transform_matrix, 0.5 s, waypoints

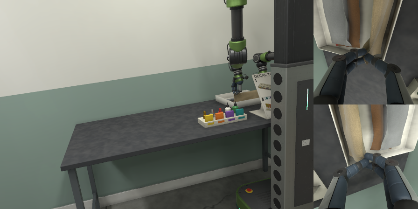R 426 -158 906, 30 0 -95, 95 1 30, 0, tips 0 -1 140, 12 6 145, -12 3 143. L 424 47 906, 30 0 -95, -95 -1 -30, 0, tips 0 6 141, 12 -7 145, -12 -7 144. Base. Camera -1159 954 1331, 95 -17 -25, -21 -97 -12
right matrix: -0.009 0.953 0.304 0.426 1.000 0.009 0.001 -0.158 -0.002 0.304 -0.953 0.906; gripper: 0.000; thumb: 0.000 -0.001 0.140; index: 0.012 0.006 0.145; middle: -0.012 0.003 0.143
left matrix: 0.009 -0.953 0.304 0.424 -1.000 -0.010 0.000 0.047 0.003 -0.304 -0.953 0.906; gripper: 0.000; thumb: 0.000 0.006 0.141; index: 0.012 -0.007 0.145; middle: -0.012 -0.007 0.144
base: 0.000 0.000 0.000

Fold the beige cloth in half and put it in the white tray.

right matrix: -0.009 0.970 0.245 0.464 1.000 0.010 -0.003 -0.157 -0.005 0.245 -0.970 0.882; thumb: 0.000 0.013 0.132; index: 0.012 -0.010 0.137; middle: -0.012 -0.008 0.137
left matrix: 0.010 -0.969 0.246 0.462 -1.000 -0.009 0.005 0.047 -0.002 -0.246 -0.969 0.882; thumb: 0.000 -0.010 0.133; index: 0.012 0.009 0.137; middle: -0.012 0.008 0.137
